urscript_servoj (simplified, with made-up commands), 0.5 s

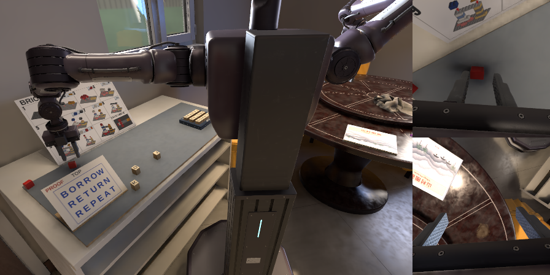R joints -4 130 -3 105 -70 36 112, 398 -465 280, 0 0 -100, 0 100 0, 110. L joints 75 115 -101 80 -67 11 -100, 152 697 64, 0 0 -100, 40 -92 0, 38. Torso joints 688. Base. Camera -552 161 582, 84 -2 -53, -3 -100 -1
right: servoj([-0.0766, 2.2683, -0.0601, 1.8295, -1.2141, 0.6300, 1.9528])
right: rq_move(0)
left: servoj([1.3008, 2.0107, -1.7561, 1.3907, -1.1650, 0.1904, -1.7518])
left: rq_move(167)
set_torso([0.688])
set_base([0.000, 0.000, 0.0000])

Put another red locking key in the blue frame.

right: servoj([-0.0757, 2.2700, -0.0593, 1.8292, -1.2156, 0.6318, 1.9522])
left: servoj([1.3240, 1.9974, -1.7877, 1.3419, -1.1610, 0.2001, -1.7768])
set_torso([0.687])
set_base([0.000, 0.000, 0.0004])
